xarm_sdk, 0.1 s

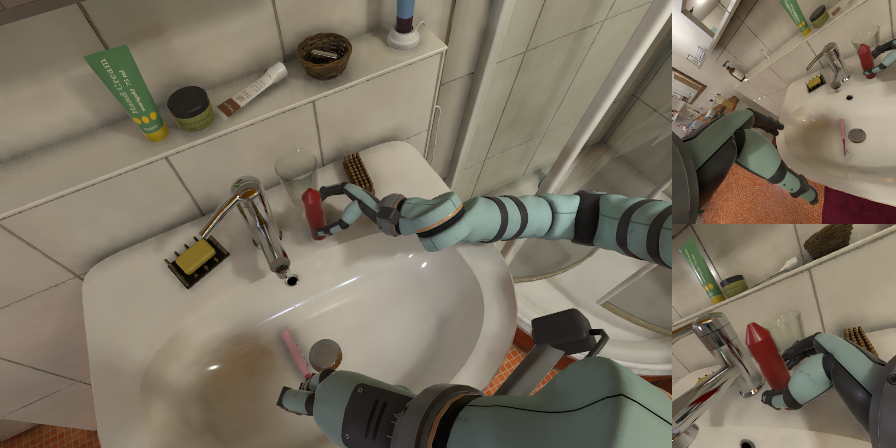R 645 -261 170, 77 50 -40, 55 -84 0, 42, tips 12 12 104, 18 66 105, 3 67 105. L 477 16 363, 0 0 -100, -100 0 0, 81, tips 13 10 103, 18 -89 104, 3 -90 105. Camera 461 45 701, 24 -48 -84, -94 -33 -7
right.set_servo_cartesian([644.5, -261.1, 169.8, -179.7, -66.4, 33.1])
right.set_gripper_position(438)
right.move_thumb(12.4, 12.3, 104.5)
right.move_index(17.9, 66.2, 105.3)
right.move_middle(3.2, 66.7, 105.0)
left.set_servo_cartesian([477.0, 15.7, 363.3, 179.9, 0.1, -90.0])
left.set_gripper_position(850)
left.move_thumb(12.7, 10.3, 103.3)
left.move_index(17.8, -89.0, 104.3)
left.move_middle(3.4, -89.5, 105.3)

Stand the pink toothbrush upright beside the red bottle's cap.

right.set_servo_cartesian([638.6, -265.2, 173.8, -179.7, -66.4, 33.1])
right.set_gripper_position(446)
right.move_thumb(12.7, 12.3, 104.4)
right.move_index(17.9, 66.8, 105.3)
right.move_middle(3.3, 66.4, 104.9)
left.set_servo_cartesian([477.2, 15.6, 363.3, 179.9, 0.1, -90.0])
